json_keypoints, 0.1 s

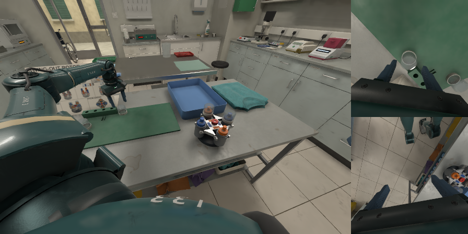R 370 -190 332, 0 0 -100, 0 100 0, 110. L 386 662 92, 0 1 -100, -100 3 0, 66. Base. Head 35 41. Camera 98 48 487, 62 43 -66, 57 -82 0
{"right": {"points": [370.5, -190.3, 452.2, 370.4, -255.3, 332.2, 370.4, -125.3, 332.2]}, "left": {"points": [386.0, 661.8, 212.1, 343.2, 663.8, 92.0, 429.3, 661.1, 92.2]}, "base": [0.0, 0.0, 0.000], "head": [0.610, 0.714]}

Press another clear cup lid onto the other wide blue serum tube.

{"left": {"points": [388.0, 663.2, 200.1, 345.3, 665.3, 80.0, 431.4, 662.6, 80.3]}, "base": [0.1, 0.0, 0.000], "head": [0.609, 0.714]}
